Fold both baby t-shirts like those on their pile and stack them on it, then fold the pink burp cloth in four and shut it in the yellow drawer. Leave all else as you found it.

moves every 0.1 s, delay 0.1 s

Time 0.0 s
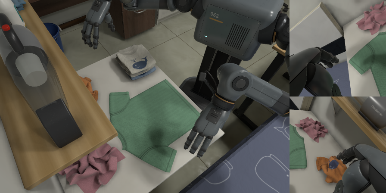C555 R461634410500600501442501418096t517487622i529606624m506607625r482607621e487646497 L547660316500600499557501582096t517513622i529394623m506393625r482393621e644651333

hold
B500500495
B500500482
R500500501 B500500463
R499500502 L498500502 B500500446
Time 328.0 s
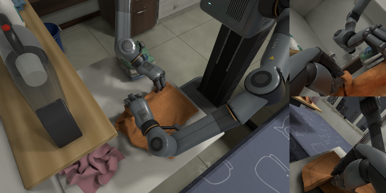C555 R518679382525595482578470445000t516539624i524552625m506551625r487547621e488605480 L492669354463568563535573441000t517456621i524442624m506443624r487446621e589620336

R500498500501501503500 L500499499
R501498500503501506500e499495499 L501500499
R502497499505502507500 L501501499501500501500
R502498499506503508500 L501502499
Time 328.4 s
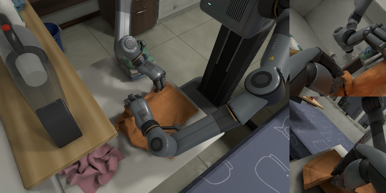C555 R518679382519597485579476444000t516539624i524552625m506551625r487547621e488609482 L492669353463568563535573441000t517456621i524442624m506443624r487446621e590620336

R502498500507503510500 L501503499
R503498500508502510500 L501503499501500500500
R503498499509502511500 L502503498
R503498499510503512500 L502503498501500501500
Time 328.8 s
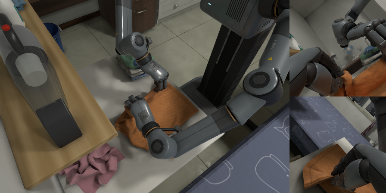C555 R518678383505600495579493439000t516539624i524552625m506551625r487547621e487600477 L493671353463567564534574442000t517456621i524442624m506443624r487446621e589622336

R503499498510504512500 L502503498501500501500
R503500499511504512500 L502504499501500501500
R503500499511503513500 L501505498
R503500498511503513500 L501505498501500501500
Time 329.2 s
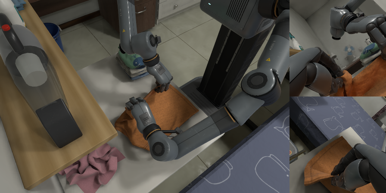C555 R519678382487599511574517435000t516539624i524552625m506551625r487547621e489588467 L493672352462566565533575443000t517456621i524442624m506443624r487446621e589623338

R504501498512503513500 L502504499502500501500
R504502497512503513500 L502505498
R505502497511503512500 L501505498501499500500
R505503497511503512500 L501505499501499501500
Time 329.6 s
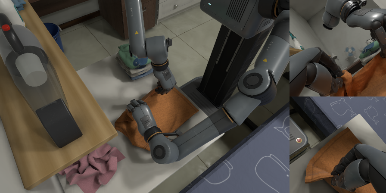C555 R520679382470591528566542437000t516539624i524552625m506551625r487547621e495577452 L494674351461564566533577445000t517456621i524442624m506443624r487446621e588626340

R504503497511503511500 L501505499501499501500
R504503496510503510500 L502505499
R504503497509503509500 L502504499501500501500
R504503498508502508500 L501503499502500501500
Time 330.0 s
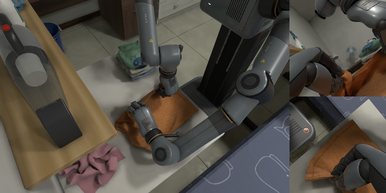C555 R521680381458580543555561442000t516539624i524552625m506551625r487548621e504574439 L495676351460563567532578446000t517456621i524442624m506443624r487446621e587628341

R503501499505501505500 L500503500
R501500499 L500501500
hold
hold
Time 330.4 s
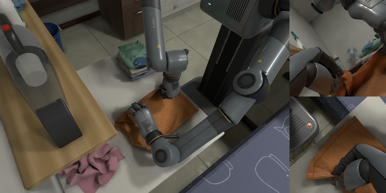C555 R522680380454574549550567446000t516539624i524552625m506551625r487548621e509574433 L495677350459561568532579448000t517456621i524442624m506443624r487446621e586630343

hold
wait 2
R500500500500504500500
R500500500500508500500
R500500499500511500500
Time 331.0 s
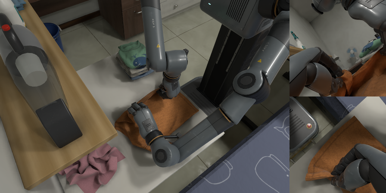C555 R522680380454574549550567445000t516539624i524552625m506551625r487548621e509574433 L495677350459561568532579448000t517456621i524442624m506443624r487446621e586630343

R499500499500513500500
R499500499500514500500
R500500499500515500500
R500500499500516501500
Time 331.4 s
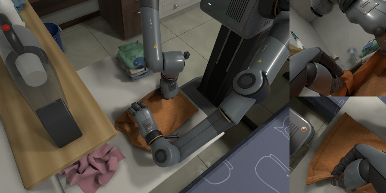C555 R522680380465574557538567436000t516539624i524552625m506551625r487548621e509575433 L495677350459561568532579448000t517456621i524442624m506443624r487446621e586630343

R500500499500517501500
R499499499500517500500
R499500499500517500500
R500500500499516500500e506491497
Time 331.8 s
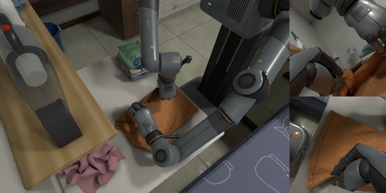C555 R522680380480574564521567429000t516539624i524552625m506551625r487548621e509575433 L495677350459561568532579448000t517456621i524442624m506443624r487446621e586630343

R500500500499515500500e515483491
R500499499500515500500e520480489
R500500499500514500500e519484490
R499500500500512500500e516488492
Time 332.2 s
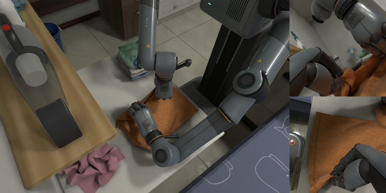C555 R523680380496574567504567426000t516539624i524552625m506551625r487548621e515569430 L495677350459561568532579448000t517456621i524442624m506443624r487446621e586630343

R498500501500510500500e513491494
hold
R500500500500502500500
hold
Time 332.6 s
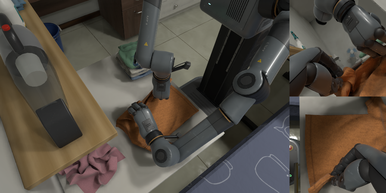C555 R522680380505574567494567426000t516539624i524552625m506551625r487548621e520565428 L495677350459561568532579448000t517456621i524442624m506443624r487446621e586630343

hold
hold
hold
hold
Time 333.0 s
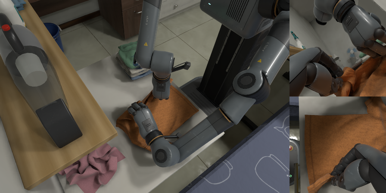C555 R522680380505574567493567426000t516539624i524552625m506551625r487548621e520565428 L495677350459561568532579448000t517456621i524442624m506443624r487446621e586630343

hold
R501500499500502500500 L500501499
R501501498499504500500e506498496 L501502499
R501502497500505500500e510498494 L502502498
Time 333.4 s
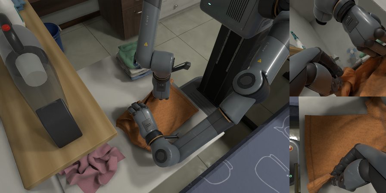C555 R523680379506574567493567426000t516539624i524552625m506551625r487548621e520565428 L495677350459561568532579448000t517456621i524442624m506443624r487446621e586630344

R501502497500505501500e508499495 L503502498
R501502497500505501500 L502503498
R500503498500504500500e505501496 L501504498
R500504499500503499500e504502497 L501505498
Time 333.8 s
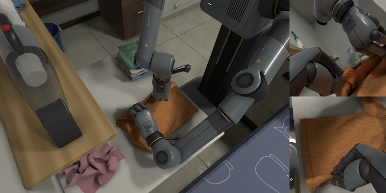C555 R523681378510574566487567427000t516539624i524552625m506551625r487548621e523565426 L496678349459561568532579448000t517456621i524442624m506443624r487446621e585631345

R500504499499502499500 L502505498
R500505499 L502506498
R500504499500501499500 L502505499e496503508
R500504500500501499500 L501504500e499498502
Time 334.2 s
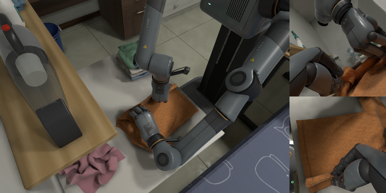C555 R523683377513575565485566427000t516539624i524552625m506551625r487548621e524566425 L496681348459561568532579448000t517456621i524442624m506443624r487446621e582634350

R500504500 L501504498
L501503499500499500500
hold
hold
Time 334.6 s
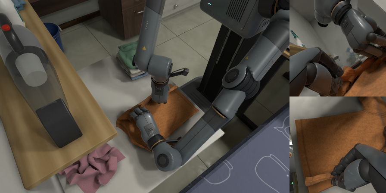C555 R523684377515575565485567427000t516539624i524552625m506551625r487548621e523568425 L496682348459562567532579447000t517456621i524442624m506443624r487446621e581634350

hold
hold
L502502500
R500500499
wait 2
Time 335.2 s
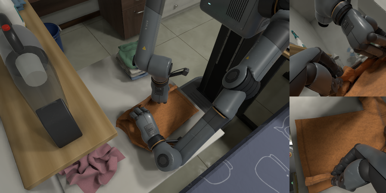C555 R523684377515575565485567427000t516539624i524552625m506551625r487548621e523568425 L496682348458561567532579447000t517456621i524442624m506443624r487446621e582634350

hold
Rt503520492i499487495m500495497r500501500 L501502500
Rt502511496i500494498m500500499r500504500
Rt501501499i500504500m500504500r499507500
Rt501497499i501506499m500506500r499507500
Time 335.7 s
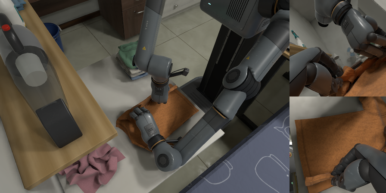C555 R523684377515575565485567427000t516539624i524552625m506552625r487549621e523568425 L496682348458561567532579448000t517456621i524442624m506443624r487446621e582634350

Ri501506499m500505500r499507500
Rt501497500r499506500
Ri500501500m500501500r500502500
hold
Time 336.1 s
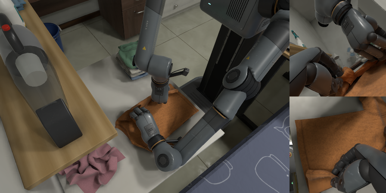C555 R523684377515575565485567427005t517536623i525558624m506558625r486558621e523568425 L496682348458561567532579448000t517456621i524442624m506443624r487446621e582634350

Rt500498500i500502500m500502500r500501500
R500499499i500502500
R500498499t500496500i500504500m500504500r500504500
R500497499
R500497498t500496500i500503500m500504500r500504500
R500497498i500502500
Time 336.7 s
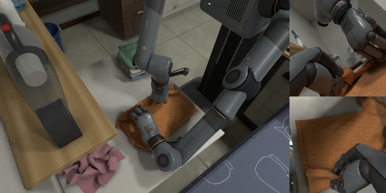C555 R523683377515575565485567427013t517532624i525562624m506562625r486562621e523567425 L496682348458561567532579448000t517456621i524442624m506443624r487446621e582634350

R501496497500500501500t500497500i500503500m500503500r500503500
R502494494499500502500
R503493491497499502500t500498500i500502500r500502500
R503491489495497502500m500501500
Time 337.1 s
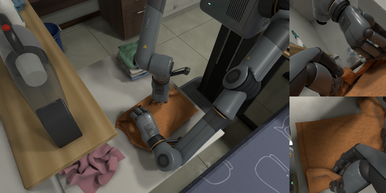C555 R523681376514575564484566426020t517529623i525565624m506565625r486565621e524566424 L496682348458561567532579448000t517456621i524442624m506443624r487446621e582634350

R501489491493495502500
R499487493491495502500
R496487497490495501500r500499500
R493487500488495501500
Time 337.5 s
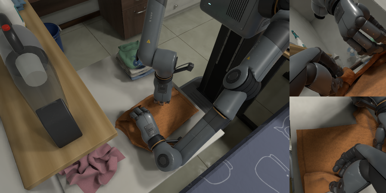C555 R524677372508582557487557419022t517528623i525566624m506566625r486566621e525561426 L496682348458561567532579448000t517456621i524442624m506443624r487446621e582634350

R492487503486494501500t500502500m500499500r500496500
R491486505484494501500t500506499i500498500m500498500r500498500
R490486507483494501500t500501500i500501500m500499500
R489487508483494501500t500505499i500497499m500498499
